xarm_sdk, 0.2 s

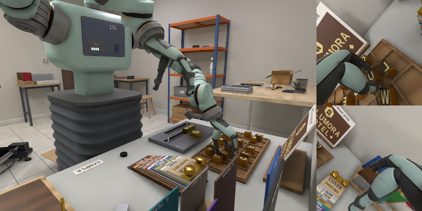R 467 -86 250, 0 0 -100, 100 0 0, 81, tips 13 -10 103, 18 89 104, 3 90 105. L 532 111 28, 0 0 -100, -100 1 0, 17, tips 13 -19 104, 13 -60 105, 5 -36 62. Base. Camera 713 -421 303, -64 74 -22, 76 65 0
right.set_servo_cartesian([467.4, -86.3, 250.3, -179.9, 0.1, 90.0])
right.set_gripper_position(850)
right.move_thumb(12.6, -10.3, 103.3)
right.move_index(17.8, 89.0, 104.3)
right.move_middle(3.4, 89.6, 105.3)
left.set_servo_cartesian([531.8, 111.3, 28.1, -179.9, 0.1, -90.3])
left.set_gripper_position(175)
left.move_thumb(12.8, -19.0, 104.4)
left.move_index(12.6, -60.2, 104.9)
left.move_middle(5.5, -36.1, 61.9)
base.move(0.0, 0.0, 0.0)

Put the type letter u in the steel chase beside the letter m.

right.set_servo_cartesian([467.2, -86.3, 250.3, -179.8, 0.1, 90.0])
left.set_servo_cartesian([531.8, 111.2, 28.3, -179.9, 0.1, -90.3])
left.set_gripper_position(114)
left.move_thumb(12.6, -23.3, 104.4)
left.move_index(12.6, -56.3, 104.9)
left.move_middle(5.5, -36.3, 61.5)
